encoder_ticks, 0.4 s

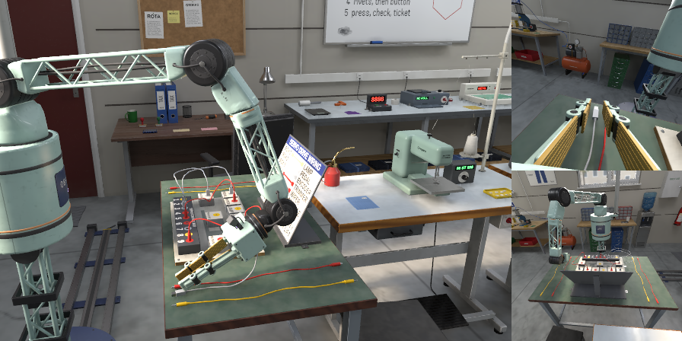R joints 23 80 80 -29 78 -11, 519 -385 851, -86 -14 -49, -16 99 0, 31. Torso joints 346. Base. Camera 489 -1459 1556, 20 92 -34, 98 -21 0
2315,2956,2962,1722,2931,1928,31,346,0,0,2048

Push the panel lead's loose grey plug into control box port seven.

2317,2971,2950,1723,2925,1924,22,346,0,0,2048
